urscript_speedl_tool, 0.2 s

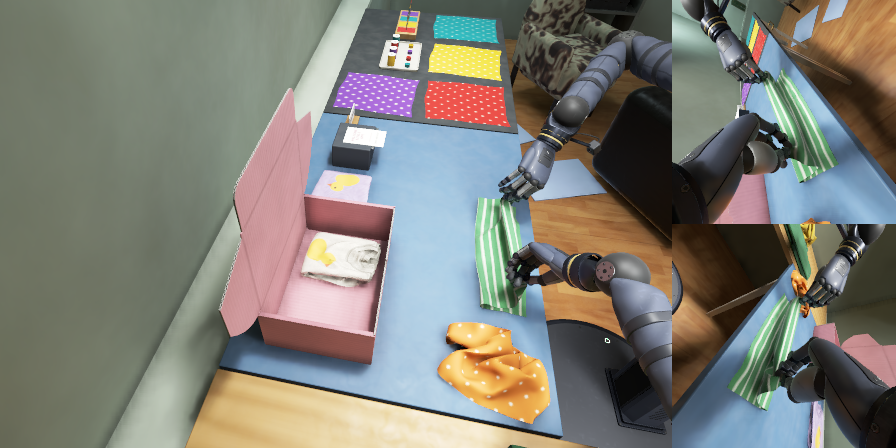R 430 713 757, -45 88 12, -27 0 -96, 0, tips 13 52 119, 21 56 126, 4 58 127, -12 50 122, -27 52 109. L 377 714 495, -47 88 6, -14 -1 -99, 0, tips 16 -54 121, 22 -63 125, 5 -39 121, -12 -50 122, -27 -52 109. Base. Camera 1588, 0 73 68, 100 1 0

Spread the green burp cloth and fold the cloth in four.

speedl(in_tool([0.090, -0.002, 0.032, -0.04, -0.28, 0.02]), a=5) # right
rq_move(255) # right
set_thumb([0.000, 0.000, 0.000]) # right
set_index([0.000, 0.000, 0.000]) # right
set_middle([0.000, 0.000, 0.000]) # right
set_ring([0.000, 0.000, 0.000]) # right
set_little([0.000, 0.000, 0.000]) # right
speedl(in_tool([0.089, 0.007, 0.030, 0.00, -0.22, -0.01]), a=5) # left
rq_move(255) # left
set_thumb([0.000, 0.000, 0.000]) # left
set_index([0.000, 0.000, 0.000]) # left
set_middle([0.000, 0.000, 0.000]) # left
set_ring([0.000, 0.000, 0.000]) # left
set_little([0.000, 0.000, 0.000]) # left
set_base([0.000, 0.000, 0.00])
